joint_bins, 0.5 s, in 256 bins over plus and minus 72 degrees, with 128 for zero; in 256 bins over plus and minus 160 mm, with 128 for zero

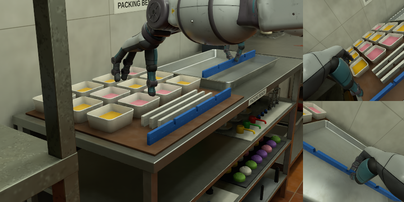R joints 42 51 -32 101 44 -74 31, 708 -357 75, -7 2 -100, 100 -2 -7, 5, tips 21 47 152, 29 72 154, 6 72 154. L joints 31 87 -30 107 75 -39 12, 623 535 177, 13 -1 -99, -97 19 -13, 111, tips 21 8 153, 30 -123 155, 5 -124 154. Torso joints 559. Base. Camera -26 1367 479, 55 -77 -32, -81 -58 0

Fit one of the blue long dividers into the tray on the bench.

125 126 127 125 126 132 127 0 128 128 128 128 128 128 128 128 128 128 128 128 128 128 128 128 238 128 128 128 128 128 128 128 128 128 128 128 128 128
